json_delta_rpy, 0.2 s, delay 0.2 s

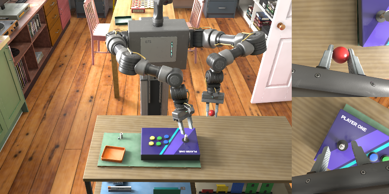R 603 102 141, 28 22 -93, 62 -79 0, 51. L 523 249 164, 31 -1 -95, -36 -93 -11, 32. Base. Camera 1668 -171 1149, -80 5 -60, 6 100 0

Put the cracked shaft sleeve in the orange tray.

{"right": {"position": {"x": -0.2, "y": -0.2, "z": -3.9}}, "left": {"grip": 0.00}}
